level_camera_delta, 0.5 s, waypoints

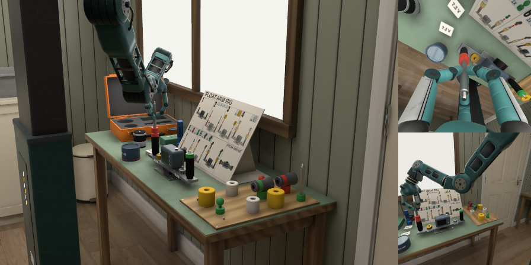R -175 445 1851, 0 100 -2, 54 -1 -84, 7, tips 0 -13 151, 10 6 151, -9 5 151. Base. Camera 635, 0 27 96, 100 0 0

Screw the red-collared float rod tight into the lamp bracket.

R500498501501534500493t500499500i501500500m500500499 B500500500
